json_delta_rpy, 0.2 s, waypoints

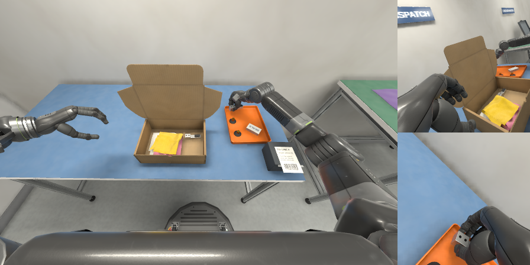R 645 -192 856, 7 10 -99, 95 29 10, 16, tips 16 31 124, 21 63 126, 4 63 125, -12 61 122, -28 59 109. L 364 342 1021, 16 -57 -81, -74 47 -48, 44, tips 15 -17 124, 21 -76 125, 4 -76 125, -13 -76 122, -28 -78 110. Base. Head 0 52. Camera 85 1 1379, 59 0 -81, 0 -100 0

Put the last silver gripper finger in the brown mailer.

{"right": {"position": {"x": -10.0, "y": -10.0, "z": 20.0}, "rotation": {"roll": 0.0, "pitch": 0.5, "yaw": -0.5}, "grip": 0.02, "thumb": {"thumb_x": 2.1, "thumb_y": 26.2, "thumb_z": -10.0}, "index": {"index_x": -0.9, "index_y": -16.2, "index_z": -5.4}, "middle": {"middle_x": 0.3, "middle_y": -6.0, "middle_z": -2.5}, "ring": {"ring_x": 0.4, "ring_y": -3.6, "ring_z": -1.1}, "little": {"little_x": 0.1, "little_y": 0.0, "little_z": 0.0}}, "left": {"position": {"x": -0.9, "y": -0.7, "z": 0.6}, "rotation": {"roll": 0.1, "pitch": -0.1, "yaw": 0.0}, "thumb": {"thumb_x": 0.1, "thumb_y": 0.0, "thumb_z": 0.0}, "ring": {"ring_x": 0.7, "ring_y": -0.7, "ring_z": -0.7}, "little": {"little_x": 0.0, "little_y": 0.1, "little_z": 0.0}}, "base": {"forward": 0.2, "left": -0.7, "turn_left": 0.0}}
